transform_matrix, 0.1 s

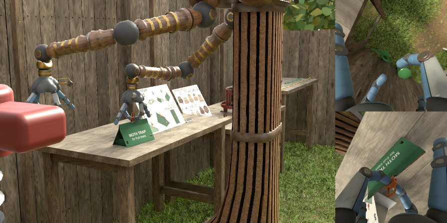R 561 134 127, 0 0 -100, 98 -20 0, 9, tips 0 -13 161, 138 0 164, 0 15 162, -135 0 166. L 677 704 249, 0 0 -100, -98 21 0, 46, tips 0 33 163, 146 0 157, 0 -33 163, -146 0 157. Base. Camera -731 2265 615, 44 -88 -17, -89 -45 -1
right matrix: 0.202 0.979 0.000 0.561 0.979 -0.202 0.002 0.134 0.002 0.000 -1.000 0.127; gripper: 0.009; thumb: 0.000 -0.013 0.161; index: 0.138 0.000 0.164; middle: 0.000 0.015 0.162; ring: -0.135 0.000 0.166
left matrix: -0.205 -0.979 0.001 0.677 -0.979 0.205 -0.002 0.704 0.001 -0.002 -1.000 0.249; gripper: 0.046; thumb: 0.000 0.033 0.163; index: 0.146 0.000 0.157; middle: 0.000 -0.033 0.163; ring: -0.146 0.000 0.157
base: 0.000 0.000 0.000

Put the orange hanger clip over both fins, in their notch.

right matrix: 0.203 0.979 0.003 0.561 0.979 -0.203 0.002 0.135 0.002 0.002 -1.000 0.115; gripper: 0.000; thumb: 0.000 0.002 0.149; index: 0.130 0.000 0.170; middle: 0.000 -0.008 0.143; ring: -0.127 0.000 0.171
left matrix: -0.205 -0.979 0.001 0.677 -0.979 0.205 -0.002 0.704 0.002 -0.002 -1.000 0.249; thumb: 0.000 0.032 0.163; index: 0.147 0.000 0.156; middle: 0.000 -0.033 0.164; ring: -0.147 0.000 0.157
